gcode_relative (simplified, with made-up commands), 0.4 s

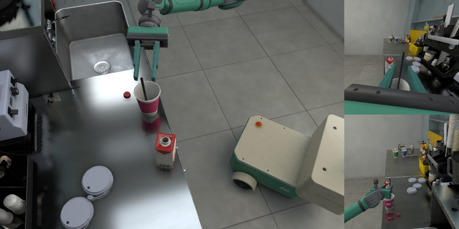R 437 477 192, -44 86 -26, 89 45 0, 42. Camera 89 927 788, 28 -50 -82, -87 -49 0

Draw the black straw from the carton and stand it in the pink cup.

G91 G1 X15.6 Y-30.2 Z21.6 A0.1 B0.0 C-0.2 S42.3
